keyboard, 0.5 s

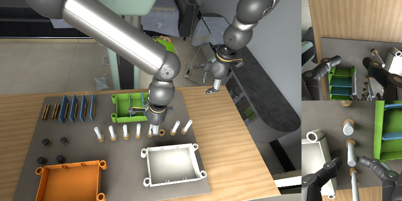R 58 571 273, -1 100 4, -11 -4 99, 29, tips 0 -25 145, 23 101 131, 0 21 146, -23 101 130. L 280 473 415, 0 100 1, 12 1 -99, 38, tips 0 29 145, 23 -103 129, 0 -27 147, -23 -103 129. Base. Camera 1458, 7 82 56, 100 -9 0

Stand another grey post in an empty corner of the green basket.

R> f21 x14 thumb 0 6 0 middle 0 -5 0
